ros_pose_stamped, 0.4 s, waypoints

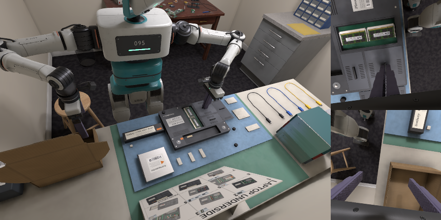R 350 -300 977, 0 0 -100, 100 9 0, 128. L 335 337 918, 0 0 -100, -100 -9 0, 4. Base. Camera 850 -126 1631, -58 25 -77, 28 95 9
right_pose: {position: {x: 0.3498, y: -0.2998, z: 0.9767}, orientation: {x: 0.674, y: 0.739, z: 0.000, w: 0.001}}
right_gripper: {position: 0.1280}
left_pose: {position: {x: 0.3348, y: 0.3372, z: 0.9176}, orientation: {x: 0.739, y: -0.674, z: 0.001, w: 0.001}}
left_gripper: {position: 0.0037}
base: {forward: 0.0000, left: 0.0000, turn_left: 0.000}

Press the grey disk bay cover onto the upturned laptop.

left_pose: {position: {x: 0.3348, y: 0.3372, z: 0.9062}, orientation: {x: 0.739, y: -0.674, z: 0.000, w: 0.001}}
left_gripper: {position: 0.0000}
